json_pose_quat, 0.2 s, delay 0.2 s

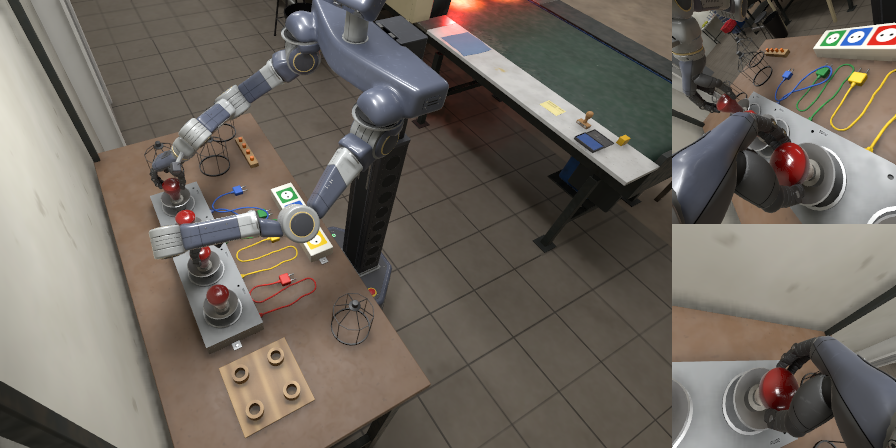R 577 -143 145, 0 0 -100, 81 -58 0, 50, tips 15 14 124, 25 78 126, 7 80 126, -10 41 57, -22 41 52. L 576 146 144, 0 0 -100, 43 90 0, 51, tips 16 -14 125, 25 -80 125, 7 -80 125, -10 -42 56, -22 -42 51. Base. Camera 610 877 1117, -34 -52 -78, -88 48 6
{"right": {"position": [0.577, -0.143, 0.145], "rotation": [0.001, 0.889, 0.458, 0.002], "gripper": 0.050, "thumb": [0.015, 0.014, 0.124], "index": [0.025, 0.078, 0.126], "middle": [0.007, 0.080, 0.126], "ring": [-0.010, 0.041, 0.057], "little": [-0.022, 0.041, 0.052]}, "left": {"position": [0.576, 0.146, 0.144], "rotation": [0.000, -0.221, -0.975, 0.001], "gripper": 0.051, "thumb": [0.016, -0.014, 0.125], "index": [0.025, -0.080, 0.125], "middle": [0.007, -0.080, 0.125], "ring": [-0.010, -0.042, 0.056], "little": [-0.022, -0.042, 0.051]}, "base": [0.000, 0.000, 0.000]}

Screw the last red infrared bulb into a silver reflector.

{"right": {"position": [0.576, -0.143, 0.146], "rotation": [0.001, 0.889, 0.459, 0.000], "gripper": 0.051, "thumb": [0.015, 0.013, 0.124], "index": [0.025, 0.080, 0.125], "middle": [0.006, 0.082, 0.126], "ring": [-0.010, 0.042, 0.056], "little": [-0.022, 0.042, 0.051]}, "left": {"position": [0.575, 0.147, 0.146], "rotation": [0.001, -0.221, -0.975, 0.001], "gripper": 0.053, "thumb": [0.016, -0.012, 0.125], "index": [0.024, -0.081, 0.126], "middle": [0.006, -0.081, 0.126], "ring": [-0.011, -0.042, 0.057]}}
